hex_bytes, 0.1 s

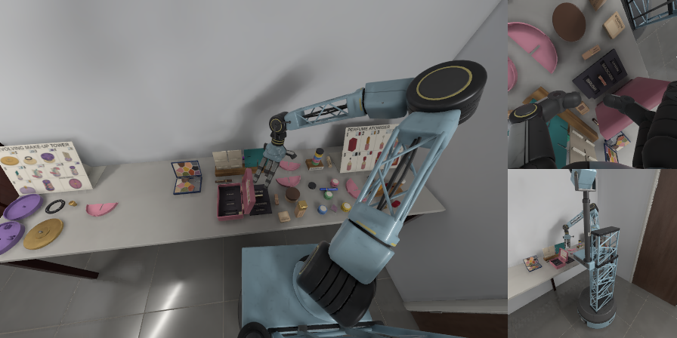R 95 710 558, -9 97 -21, -52 -22 -83, 35, tips 0 -30 158, 30 125 157, 0 28 160, -30 125 157. Base. Camera 1706, 0 78 63, 100 0 0

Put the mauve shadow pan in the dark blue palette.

91B76784E7FA78F966C67800800800800800800800800800800800800800800800
